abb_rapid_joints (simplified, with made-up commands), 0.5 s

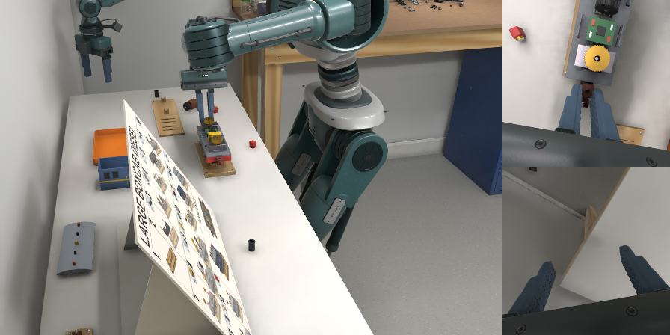R joints 92 35 -117 50 108 -71 150, 599 -348 911, 0 0 -100, -68 73 0, 78. L joints 84 15 -102 112 -98 95 8, 329 49 918, 0 26 -97, 100 0 0, 12. Torso joints 436. Base. Camera 506 1295 1485, -20 -85 -49, -97 23 0
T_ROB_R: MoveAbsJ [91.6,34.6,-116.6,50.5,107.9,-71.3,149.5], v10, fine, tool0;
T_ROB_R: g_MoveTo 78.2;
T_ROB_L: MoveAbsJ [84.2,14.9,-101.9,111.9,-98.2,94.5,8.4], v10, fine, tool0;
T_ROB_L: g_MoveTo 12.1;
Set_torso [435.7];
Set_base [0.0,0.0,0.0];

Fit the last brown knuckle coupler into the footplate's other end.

T_ROB_L: MoveAbsJ [83.4,14.9,-102.8,111.5,-99.4,93.8,8.2], v20, fine, tool0;
T_ROB_L: g_MoveTo 0.0;
